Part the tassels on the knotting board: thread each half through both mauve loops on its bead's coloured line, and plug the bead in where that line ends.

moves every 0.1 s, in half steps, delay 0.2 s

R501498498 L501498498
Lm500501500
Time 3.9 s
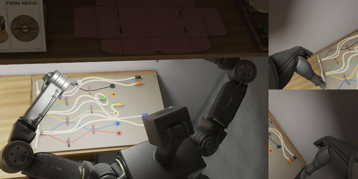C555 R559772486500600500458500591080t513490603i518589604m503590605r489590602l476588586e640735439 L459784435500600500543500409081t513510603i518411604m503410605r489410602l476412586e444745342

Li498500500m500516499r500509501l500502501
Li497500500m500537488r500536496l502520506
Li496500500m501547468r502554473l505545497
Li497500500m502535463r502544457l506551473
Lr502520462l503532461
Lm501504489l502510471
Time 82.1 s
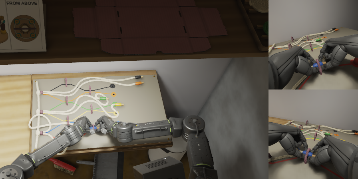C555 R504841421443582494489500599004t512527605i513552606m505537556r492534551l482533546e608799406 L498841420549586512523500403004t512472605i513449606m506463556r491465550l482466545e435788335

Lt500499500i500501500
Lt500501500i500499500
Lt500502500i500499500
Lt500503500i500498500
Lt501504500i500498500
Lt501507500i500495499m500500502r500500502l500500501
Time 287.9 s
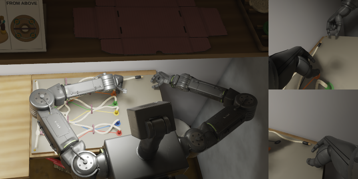C555 R572834487443582491484500599013t513521605i513557606m505537562r492534555l482533550e659777425 L529829470521598499480504402013t513479604i513442606m505463562r492466555l482467550e450778409

L501522498494454483500
L501528498496460484500
L501532498496468486500
L499536497498478492500
L499536497
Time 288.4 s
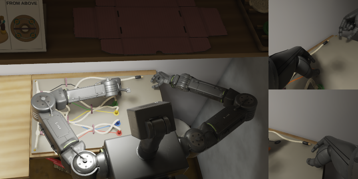C555 R572834487443582491484500599013t513521605i513557606m505537562r492534555l482533550e659777425 L530835471533594504512500401013t513479604i513442606m505463562r492466555l482467550e451785409

L499534497
L500528496501498498500e504516500
L500526496r499501500e502508501
Re499498506 L500528496e502508501
L499530497e503516499
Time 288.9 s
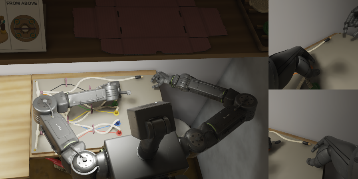C555 R572834487443582491484500599013t513521605i513557606m505537562r492534555l482533550e659777425 L530840471534594506516501401013t513479604i513442606m505463562r491466555l482467550e452789409

L499532497r500500501
L500534496r500500502
hold
hold
hold
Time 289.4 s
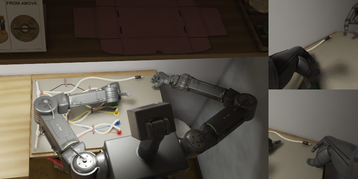C555 R572834487443582491484500599013t513521605i513557606m505537562r492534555l482533550e659777426 L529842471533594507516502401013t513479604i513442606m505463562r491467555l482467550e452790410

R507490511 L501502494m500501500
R517480523 L502480497r501499502
R528468539 L503450502497500494500
R536460546502498501500 L506426513498500492500
R534458545 L514414536502500485500e509460512
R528464536e499490502 L524424560503500479500r500500499
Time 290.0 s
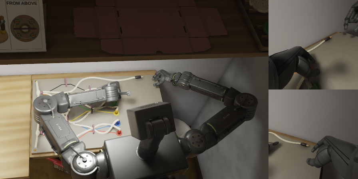C555 R575830492443582490484500599013t513521605i513557606m505537562r492534555l482533550e659775425 L530836472535594505516500401013t513479604i513442606m505464563r492466557l482467550e452788410

R517478523e494490506 L533450583504500472500
R507488511 L539474596504500472500m500499500
L540498599505500475500
L541512597506500478500
L536518583505500482500
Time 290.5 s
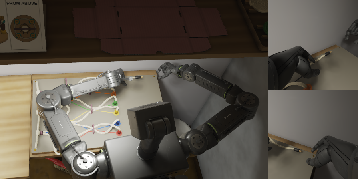C555 R579826497443582490483500599013t513521605i513557606m505537562r492534555l482533550e659774425 L536826486548588507516499401013t513479604i513442606m505464562r492466556l482467550e459785415

L530516565505498487500
L517512539503498490500
hold
L502502504
hold
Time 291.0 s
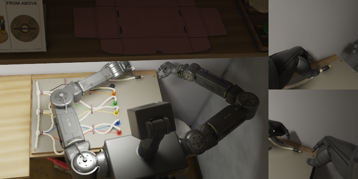C555 R579826497443582491483500599013t513521605i513557606m505537562r492534555l482533550e659774425 L543829501557582508516499401013t513479604i513442606m505463562r492466556l482467550e468790419

hold
hold
L513516501502498501500
L527532501502496501500
L536548505502494501500
L536550505502492501500
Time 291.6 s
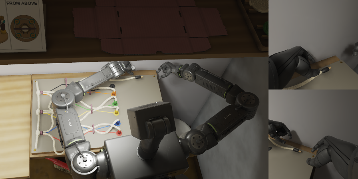C555 R579826497443582491483500599013t513521605i513557606m505537562r492534555l482533550e659774425 L544830501557582509516500401013t513479604i513442606m505463562r492466556l482467550e470791419

L527546501502490501500
L517540498502490501500e531518506
L511536497500492500500e522516501
L505530499500492500500
L504522498
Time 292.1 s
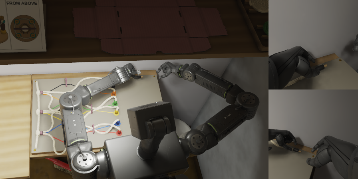C555 R579826497443582491483500599013t513521605i513557606m505537562r492534555l482533550e659774425 L550840502556582513522501402013t513479604i513442606m505463562r492466556l482467550e477796420

hold
hold
Lt500497500i500504500
Lt500495500i500506500
Li501507500
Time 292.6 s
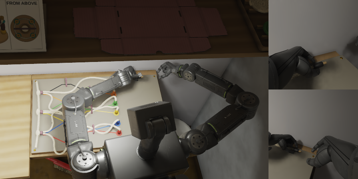C555 R579826497443582491483500599013t513521605i513557606m505537562r492534555l482533550e659774425 L550844503555582514525500403013t513479604i513443606m505463562r492466556l482467550e478798420

Lt500496500i501507500
Lt500496500i501507500
Lt500497499i500505498
Lt500493498i501508497m500500498r500500498l500500498
Lt500495498i501505497m500500497
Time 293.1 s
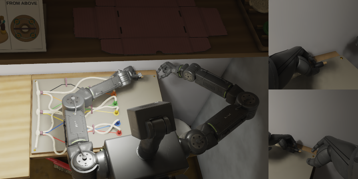C555 R579826497443582491483500599013t513521605i513557606m505537562r492534555l482533550e659774425 L550844503555582515525500403006t513475605i513450607m505463563r492466556l482467550e478798420

Li501504499r500500497
Lm500500497l501499498
Lr500500498
Lt500496499i500505498m500500498r500500498
hold
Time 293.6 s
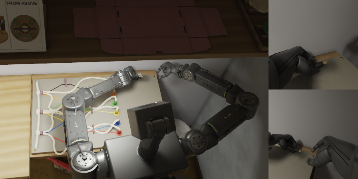C555 R579826497443582491483500599013t513521605i513557606m505537562r492534555l482533550e659774425 L550844503555582514525500403006t513474604i513450606m505463558r492466552l482466547e478798420

hold
hold
L495478497
L489458496
L481436489
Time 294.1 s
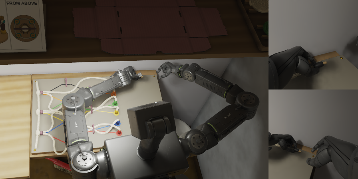C555 R579826497443582491483500599013t513521605i513557606m505537562r492534555l482533550e659774425 L550844503555582514525500403006t513475604i513450605m505463558r492466551l483466546e478798420

L471422481500502500500
L460406470500506500500e444446493
L448390461500508500500t501495499m500500499l500500499
L440380456499510497500t501493498i501506498r500499499
L434376455500510496500t501492498i501507498m500500498
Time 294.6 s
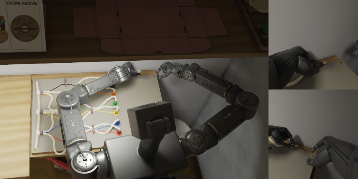C555 R579826497443582490483500599013t513521605i513557606m505537562r492534555l482533550e659774425 L545830500555582514524501403006t513475604i513450605m505463558r492466551l483466546e469789419

L425378457500510493500t500491498i501508498m500500498r499499498l500499499
L419380461501508489500i501509497m500500498l500500498e419446456
L410382465502506485500t501490497i502510496m500500498r500500498l500500498
L406386467504504481500m500500498r500499498l500499498
L400390470503504479500l500499499
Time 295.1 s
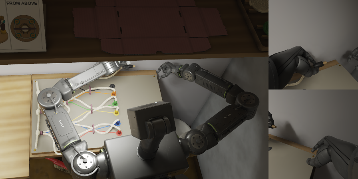C555 R579826497443582490483500599013t513521605i513557606m505537562r492534555l482533550e659774425 L531806492559580511518500402005t513474604i513450605m505463555r491465549l482466544e452778411

L396392473504502477500i501510497
L392396475503502474500
L389400476503500474500
L385406476504496477500
L381414474505492480500e455490442
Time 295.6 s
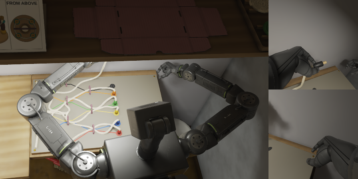C555 R579826497443582490483500599013t513521605i513557606m505537562r492534555l482533550e659774425 L512784486571569512517500401005t513474604i513450605m506463553r492464547l482465543e439775399

L375422472504488481500e457492438
L371430472504484484500t501492498i502509497m500499499r500500499e460492438
R499498497 L367440470503482486500t501495499i501505499m500499500r499500500e462494434
L365448471503478490500m500500502r500501501l500501501
L363458470502474492500t500496499i500504499m500501503r500501502l500501502
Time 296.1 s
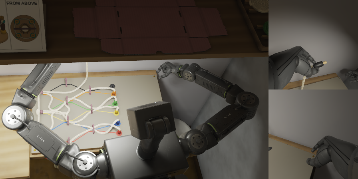C555 R579825497443582491483500599013t513521605i513557606m505537562r492534555l482533550e659773425 L484766481579558521525501403006t513474604i514450606m506462553r491464547l482465543e430773386

L360466471501470494500i500505498r500501502
L358474470499468497500
L356482473500466500500
L357492476499464502500
L358502479496462502500
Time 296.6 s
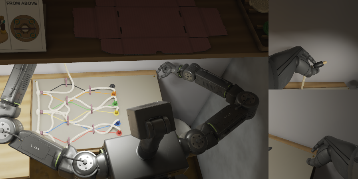C555 R579825497443582491483500599013t513521605i513557606m505537562r492534555l482533550e659773425 L459759477576554535542500409005t513474604i513450605m506463556r491465549l481466545e424773373

L359514481495458504500e490494462
L360524482492456507500t501494498i501506498
L361534485491454508500t501493498i501507498l501500500
L366540488490454510500t501492498i501508498m500500499r500499499l501500499
L369552492489454512500t501491498i502509498m500500498l500499499
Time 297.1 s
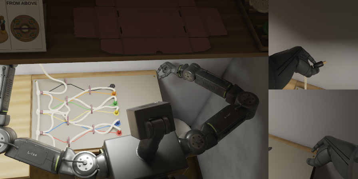C555 R579826497443582491483500599013t513521605i513557606m505537562r492534555l482533550e659774425 L429761473562558553565499424005t513474604i513450605m506463556r491465550l481466545e422772365

L373562492487454511500t501490497i502510497r500499498
L378572492486456513500m500499498l500499499
L385580492484460512500
L392590491484464512500e501508510
R497498498 L401602492482468511500
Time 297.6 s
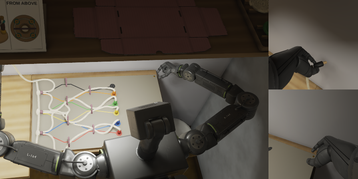C555 R579825497443582491483500599013t513521605i513557606m505537562r492534555l482533550e659774425 L402773472540566563585498448005t513474604i514450606m506462553r491464548l481465544e422774364

R474496497 L411610491482474511500
R446494497 L421618489481478510500
R412490496 L436628491482484508500
R389488497 L456634493483490509500
R377486494500502500500 L488636498487502506500
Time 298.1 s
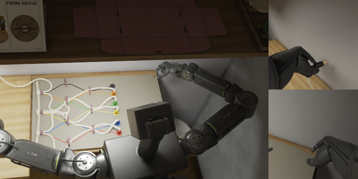C555 R574825497443582491483500599013t513521605i513557606m505537562r492534555l482533550e656772429 L382794470523576561594499466005t513474604i514450606m506462553r491464548l482465543e422778366

R372484494500502500500 L521632503490514506500
R372486494 L560616509494528503500
R372488494e407490566 L587596513496538502500t501493499i500507498e501526494
R372492491e403492562 L601572516499546502500t501496499i500504498m500501501
R371494488e398498557 L604552516500550500500t501495499i500505498m500501502r500500501l501501501
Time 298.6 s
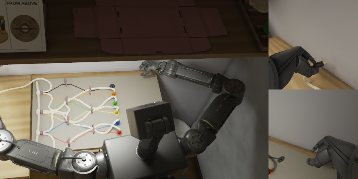C555 R549822496444582491484500599013t513521605i513557606m505537562r492534555l482533550e641770443 L383821470523582553591500460005t513474604i514450606m506462553r491464548l482465543e423786366

R372498487e395500551 L603534517500552500500t501493498i501506498
R374504483 L601524516501552498500t500492498i501507498
R375508481 L598514517500552500500t500491498i501509498
R375512481 L597508516501552498500t501490497i502510497m500499499r500500499l500499499
R374514479e381518527 L596504518500552500500i502511496
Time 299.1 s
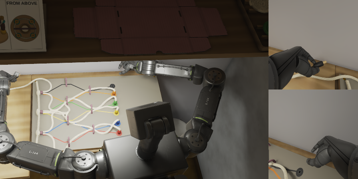C555 R523822494444582490484500599013t513521605i513557606m505537562r492534555l482533550e620770453 L404832474539582542573500431005t513474604i513450605m506463555r491464549l482466544e423789367

R374516479e376516519 L596506518500552500500m500499498
R377518478e378520511 L597506519500552500500r500499499
R380522480e381524503 L598510517501550498500t500491498i501508498
R392526480e386528497 L595510515501546498500t500490497i501509497
R404530482e397528492 L589512514501538498500t500491497i501508497
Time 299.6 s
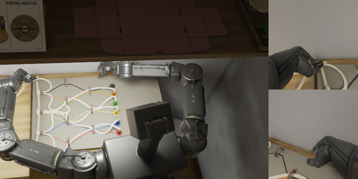C555 R494826490444582490484501599013t513521605i513557606m505537562r492534555l482533550e596774456 L425834478552582523540500409005t514474604i513450605m506462553r492464547l482465543e425792372

R413536483 L581520512500530500500t501495498i501505498m500501501r500501500
R420540487 L576526511500524500500t501496499i501504499m500501502r500501501l500501501
R428538489 L567528511500518500500t500496499m500501503r500501502l500501502
R440534489 L561528510500512500500r500501502
R461522492 L543520506500508500500m500500502
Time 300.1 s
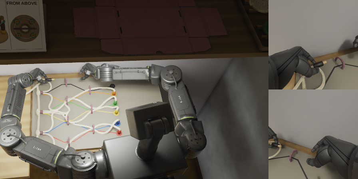C555 R475834487444582490484501599013t513521605i513557606m505537562r492534555l482533550e577780453 L441838481556582511520500402005t514474604i513449606m506463554r492465548l482466544e428796378

hold
hold
R503500499
hold
hold
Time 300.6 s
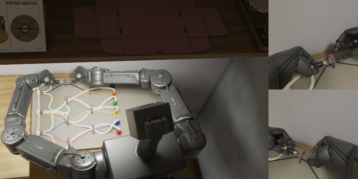C555 R470837486443582491484500599013t513521605i513557606m505537562r492534555l482533550e571783452 L446841481557582509516500401005t513474604i514449606m506463556r492465550l482466545e430798380

hold
hold
R505498499 L505496499
R507498500
hold
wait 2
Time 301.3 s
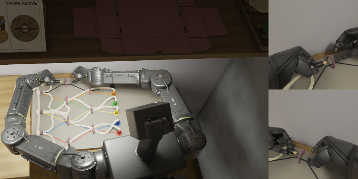C555 R471837486443582491484500599013t513521605i513557606m505537562r492534555l482533550e572783452 L447841482557582509516500401005t513474604i514449606m506463556r492465550l482466545e430798380

R495504497500502500500 L518498501500498500500
R487510495500504500500 L533500503500496500500
R479514493500506500500 L547500506500494500500e503494506
R477516492500506500500 L550500505e503488511
R475516491500506500500e466526483 L549500507500496500500e505492512
R480516491500506500500e468530484 L547500506500496500500
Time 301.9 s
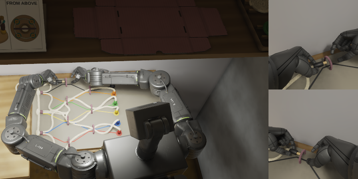C555 R468838485443582492486500599013t513521605i513557606m505537562r492534555l482533550e568785450 L451841482557582511518500402005t513474604i514449606m506463556r492465550l482466545e430797380

R487510495 L535498504
hold
L510498499
Rt501504500i500496500
R501500498t501506500i500494500 Lt502496500m500500501r500500501l501501501
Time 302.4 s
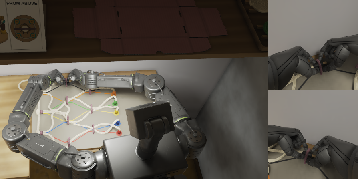C555 R465841485443582493489500599013t512521605i513557606m505537562r492534555l482533550e565788448 L458841484557582512520500402005t513474604i513449606m506463556r492465550l482466545e430796382

hold
Rt502507500i501494500
Rt502507500i501494500
Rt501502499i500497499
Rt501506498i501494498m500500499r500500499l500500499
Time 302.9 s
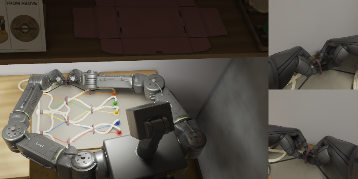C555 R464841485443582493489500599005t512526605i513552606m505537562r492534555l482533550e565788448 L458841484557582512520500402005t513474605i513450606m506463557r492465551l482467546e430796382

Rt501507497i501493497m500500497r500500497l500500498 Lt502495498i500505498
Rt501508498i501492498l501500498 Li500506498m500500499l500499500
Rm500500497l501500498 Lr500500499l500499499
Rt501506499i501494498m500500497r500500498l501501498 Lt502496499i500504499
hold
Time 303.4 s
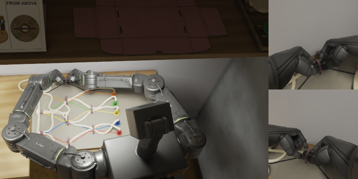C555 R464841485443582493489500599004t512527604i513551606m505537560r492534553l482533548e565788448 L458841484557582512520500402005t513474604i513450605m506463557r492465551l482466546e430796382

Ri501494498r500501498l500501499 Lm500500501r500500501l500500501
Rr500501499
hold
Lt501498500i500502500
Lt499500500i500501500m500500499r500500499l500500499
Lt500501500i500499500
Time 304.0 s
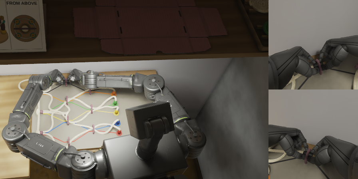C555 R464841485443582493489500599004t512527605i513551606m505537557r492535551l482534546e565788448 L458841484557582512520500402006t513474604i513449606m506463557r492465551l482466546e430796382

Lt501502500i500498500
L503498499t501503500i500497500
Lt501504500i500496500
Lt501505500i500495500
Li499495500
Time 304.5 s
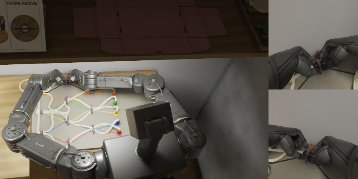C555 R464841485443582493489500599005t512527605i513551606m505537557r492535551l482534546e565788448 L458841484557582512520500402008t512476604i513448605m506463556r492465550l482466545e430796382

Lt501505500i499496500
Li499499500
Li500501500
hold
R513498498 L500486496t502505501
R530496501501502498500e525512509 L492468493t502505502
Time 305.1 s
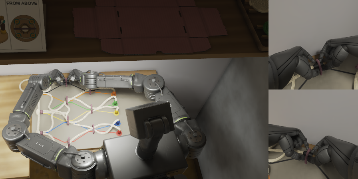C555 R464841485443582493489500599005t512527605i513551606m505537557r492535551l482534546e565788448 L458841484557582512520500402012t512478603i512444605m506463556r492465550l482466545e430796382

R545492505502504497500e538514515 L506450497502504501500
R558490508500504496500 L537440503501508503500t500498500i500499500m500500502r500500502l500500501
R564488509500502496500 L571448508t499495500m500499503r500500503l501501502
R567486508 L592470513i500499500l501501503
R562484508501502498500 L590494512500500500500m499500502
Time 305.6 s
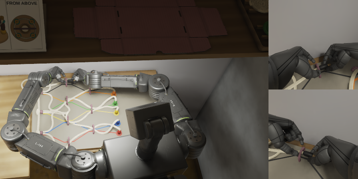C555 R472840486445583495491500600005t512527605i513551606m505537557r492535551l482534546e573789451 L462833484556582510518500402015t513481605i513443605m506463558r492465552l482466546e430793382

R556482507 L571512508500496500500m499500502r500500502l500501502
R544486504 L551526504500494500500
R527490501 L534532501500492500500m500500502l500500502
L523530500r500501501
L514520499
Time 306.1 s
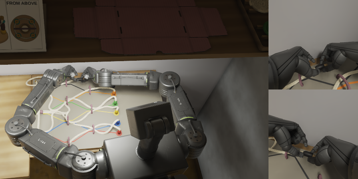C555 R483838487445584496492500600005t512527605i513551606m505537557r492535551l482534546e583788454 L475835486556582511520500402013t513478605i513443605m505463561r492465554l482468549e432794387

hold
Lm500501501
Lt500494500i500505500
hold
Lt500494500i500506500
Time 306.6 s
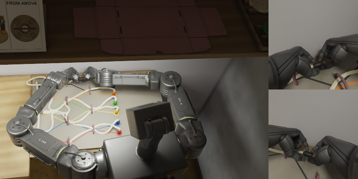C555 R483837488446584496492500600005t512527605i513551606m505537557r492535551l482534546e583788454 L477838487556582512521500402009t513476605i513445606m505464562r492466555l482467550e433795387

Lt500494500i501506500
Lt500497499i500503499
Lt501493498i501507498m500500498r500500499l500500499
Lt501493497m500500497r500500498l500500498
Lt501491498i501508498r500500497
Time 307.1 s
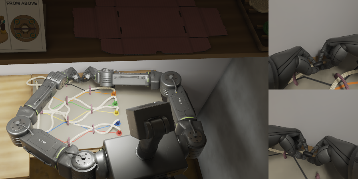C555 R483837488446584496492500600005t512527605i513551606m505537557r492535551l482534546e583788454 L477838487556582512521500402004t513473605i513448606m505464561r492466555l482467550e433795387

Lm500500497l501500498
hold
Lt501492498m500500497r500500498l501500498
hold
Rt500504499i501495499
Rt500501500i500498500
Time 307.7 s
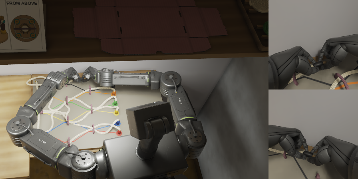C555 R483837488446584496492500600005t512527605i513551606m505537557r492535551l482534546e583788454 L477838487556582512521500402004t513472605i513448606m505463557r492466551l483467547e433795387

Rt500499500i500501500
Rt500499500
Rt500498500i500502500
Rt500497500i499502500
Rt500495500i499505500m500500501r500500501l500500501
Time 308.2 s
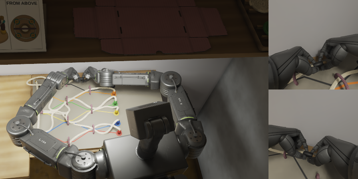C555 R483837488446584496492500600007t511525605i513553606m505537557r492535551l482534546e583788454 L477838487556582512521500402004t513472605i513448606m505463556r492467551l483467546e433795387

Rt501497500m500499503r500500502
Rm500500504l500500501
Rm500499503r500500502l500500501
Rm500500502l500500501
Rm500500502r500500502l500500501
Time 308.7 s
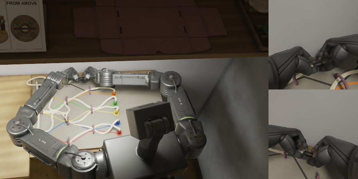C555 R483837488446584496492500600013t512521605i512558606m506536561r492535553l482534548e583788454 L477838487556582512521500402004t513472605i513448606m505463556r492467551l483467546e433795387

Ri500499499l500500501
Rl500500501
R505496499r500499501
R514482499e507484504
R528468495500498500500l501499501
R550466478499494502500
R568474458498490503500 L503498495
R578494441499488506500 L505500480500498500500
